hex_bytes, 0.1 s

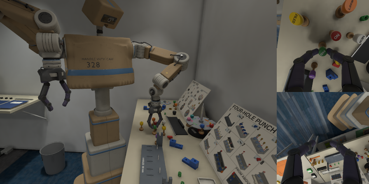R -317 202 544, 0 100 0, 48 0 88, 40, tips 0 -29 146, 0 28 147. L 113 452 853, 1 100 0, 90 -1 44, 19, tips 0 17 146, 0 -18 146. Base. Camera 1291, 0 26 97, 100 -1 0

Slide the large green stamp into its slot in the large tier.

800800800800800800ADE80080080080080080080A7FD77581C7FC800F88800800800800800800800800800
